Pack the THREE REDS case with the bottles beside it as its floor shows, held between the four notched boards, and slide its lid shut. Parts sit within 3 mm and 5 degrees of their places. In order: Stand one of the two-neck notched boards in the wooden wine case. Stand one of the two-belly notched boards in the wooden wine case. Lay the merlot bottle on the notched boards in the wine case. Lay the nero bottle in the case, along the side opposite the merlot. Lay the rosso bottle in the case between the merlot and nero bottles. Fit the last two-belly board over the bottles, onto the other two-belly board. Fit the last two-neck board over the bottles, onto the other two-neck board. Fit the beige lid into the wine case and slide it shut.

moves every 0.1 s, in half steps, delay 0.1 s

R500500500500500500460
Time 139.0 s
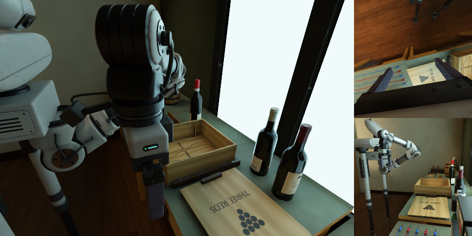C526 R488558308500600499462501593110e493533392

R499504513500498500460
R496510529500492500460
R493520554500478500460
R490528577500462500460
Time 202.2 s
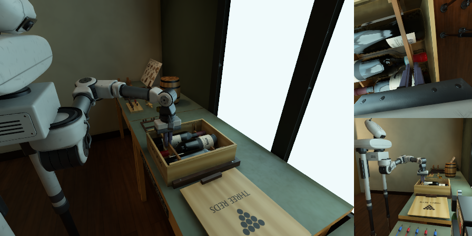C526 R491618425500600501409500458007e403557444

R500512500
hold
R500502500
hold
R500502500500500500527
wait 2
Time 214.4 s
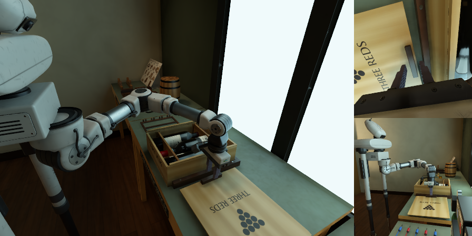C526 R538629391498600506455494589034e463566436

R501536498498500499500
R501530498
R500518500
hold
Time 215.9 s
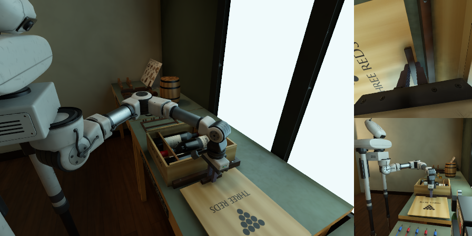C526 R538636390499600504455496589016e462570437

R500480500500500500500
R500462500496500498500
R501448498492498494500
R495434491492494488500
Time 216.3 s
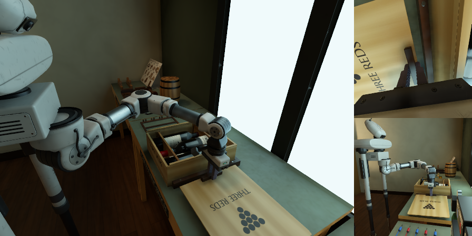C526 R538632390499600504455496589016e462568437

R484422482500488480500e466470513
R468416479505478478500e462462511
R448416488505466480500
R432430505500456485500
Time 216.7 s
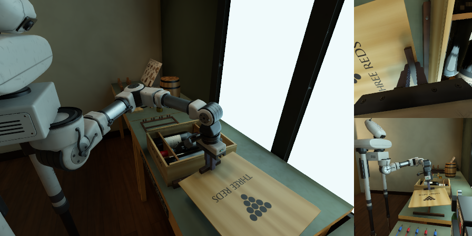C526 R535617387511599504447502585015e456562439

R423448520495452491500
R420466532490450498500
R419478538488450501500
R418486542488450503500
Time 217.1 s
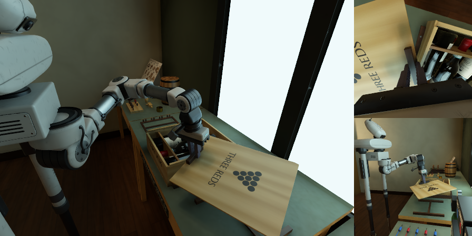C526 R520606390516598508422508562015e440555443

R419490544487450505500
R420496545489450506500
R421498543491452505500
R422500542491452505500
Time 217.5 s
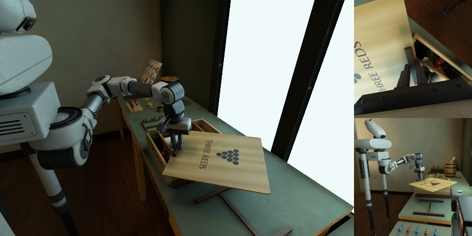C526 R501604401509600504404508525015e421555445

R422500542492450503500
R423502540494450504500
R422502537497450503500
R426502533497452503500
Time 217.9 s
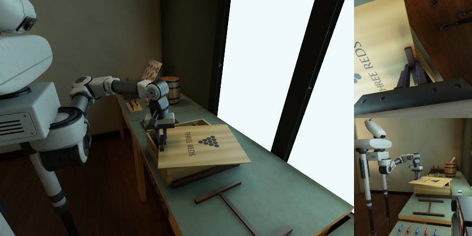C526 R484604409504600502401504489015e401556443

R433502527499458502500
R445502519500468500500
R460500511501478498500
R476498505501486498500
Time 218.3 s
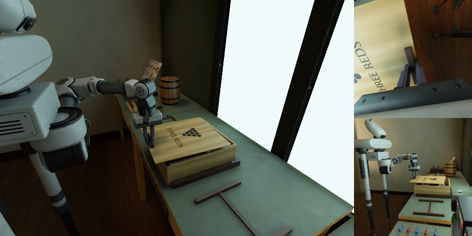C526 R471605414502600501408502462015e384556437

R490498502
hold
hold
B497500500
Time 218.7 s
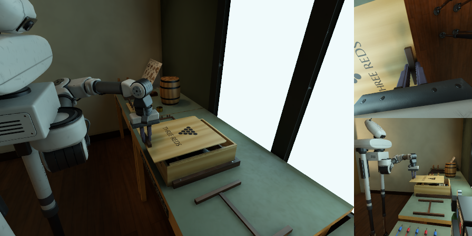C526 R469605415502600501409502458015e381556436

R500498500502500496500 B489500500
B476499500
B463498500
B452498501
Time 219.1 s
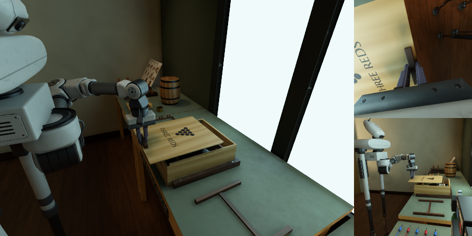C526 R465605413502600502409503458015e376556434

B443498501
B437497501
B433497500
B432497500
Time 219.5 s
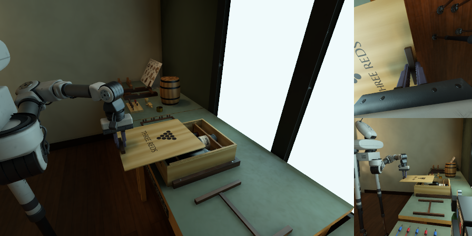C526 R441605402502600502409503458015e356556424

B434498500
B439498501
B446498501
B455498501
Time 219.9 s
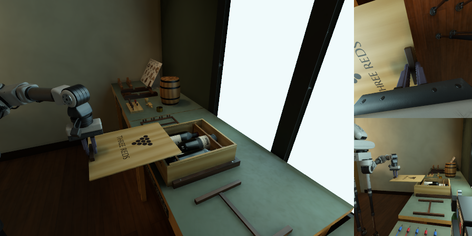C526 R417605391503600502410503458015e331556413

B466498500
B478499500
hold
hold
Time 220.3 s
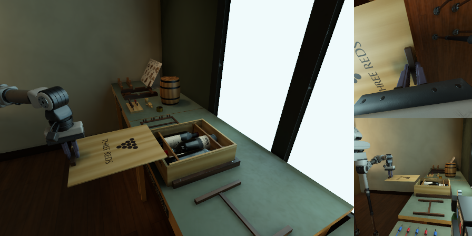C526 R405605386503600502410503457015e317556407

hold
hold
hold
hold
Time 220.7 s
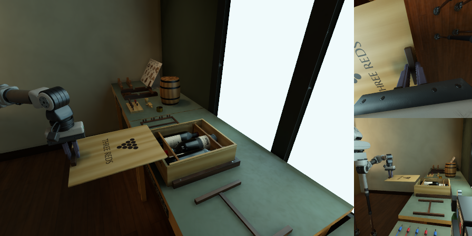C526 R406605386502600502410503457015e317556407

hold
R499516497500500500500
R497532497
R499536497500502500500
R501528498500502500500
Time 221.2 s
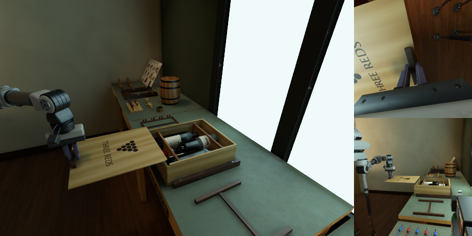C526 R405608386501600501410502457015e317557407

R504522500
R509516504
R516508507
R522502510
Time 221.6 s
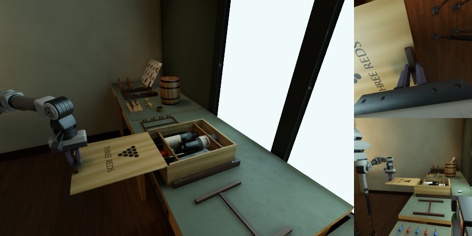C526 R406614386500600501409501458015e318560408

R525500512
R527500512
R535500516502500496500
R542500519
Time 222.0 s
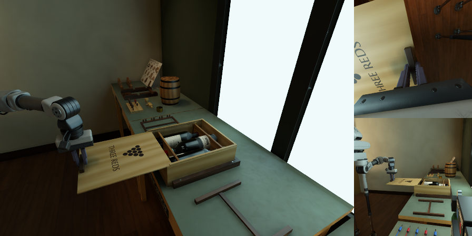C526 R411614388500600501409501458016e323559410

R551500523
R558498527
R573498533
R586498539
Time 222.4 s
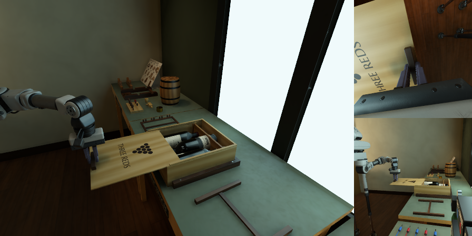C526 R421614393501600501409501458016e332559413

R591498541
R593498542
R593498542
R593498542
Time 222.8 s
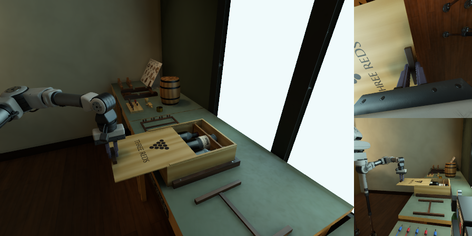C526 R439614401501600501409501458016e349559417

R593498542
R593498542
R593498542
R589498541
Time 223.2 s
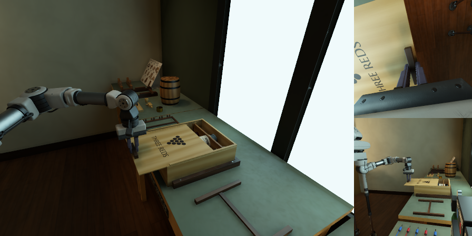C526 R458614410501600501409501458016e367560417

R578498536
R566498530
R547498522
R533498515
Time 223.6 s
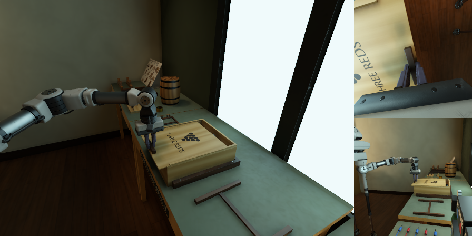C526 R474614417501600501409501458016e383561413

R524498511
R520498509
R513498506
hold
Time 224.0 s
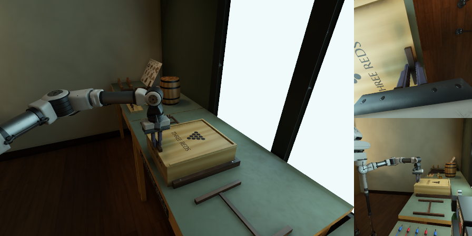C526 R479614420501600501409501458015e389561412

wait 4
R502496501
R504496502
hold
hold
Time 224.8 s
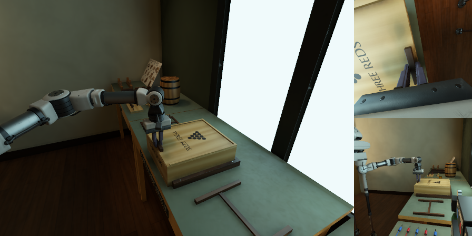C526 R480614420501600501409501458015e390561411

hold
R502500501498500499525
hold
hold
R504500502501500498500
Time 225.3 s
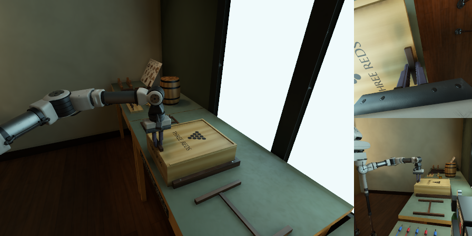C526 R480614420500600501409500458015e390561411

hold
hold
hold
hold
R498492499
